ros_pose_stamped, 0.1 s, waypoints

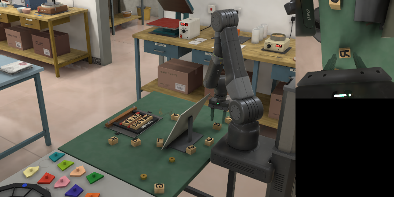R 280 -186 55, -1 10 -99, 99 14 0, 54. Base. Camera -433 1418 1024, 54 -72 -43, -81 -59 -2
pose: {position: {x: 0.2802, y: -0.1861, z: 0.0547}, orientation: {x: -0.654, y: -0.755, z: -0.036, w: 0.038}}
gripper: {position: 0.0538}
base: {forward: 0.0000, left: 0.0000, turn_left: 0.000}

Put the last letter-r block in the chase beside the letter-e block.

pose: {position: {x: 0.2801, y: -0.1861, z: 0.0530}, orientation: {x: -0.654, y: -0.755, z: -0.036, w: 0.038}}
base: {forward: -0.0006, left: 0.0004, turn_left: 0.000}
